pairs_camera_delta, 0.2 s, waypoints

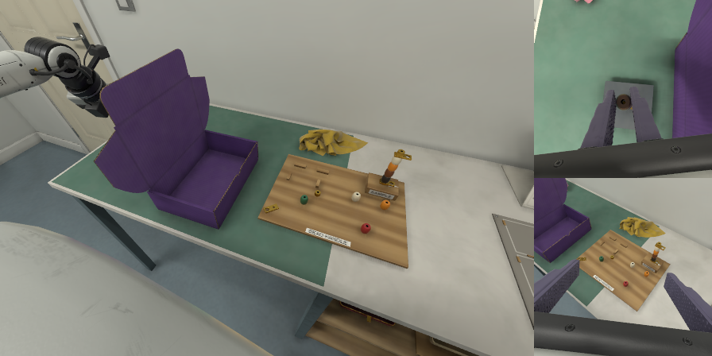R 298 -12 186, -21 -11 97, 98 -8 20, 128. L -388 -155 670, 6 28 96, 99 9 -9, 22. Base. Head 27 47. Camera 555, 0 -68 -73

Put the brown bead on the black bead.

L: position x=+0 y=+9 z=+9 grip=-22 | base forward=+0 left=+0 turn_left=+0.0 | head pan=-0.1 tilt=+0.0
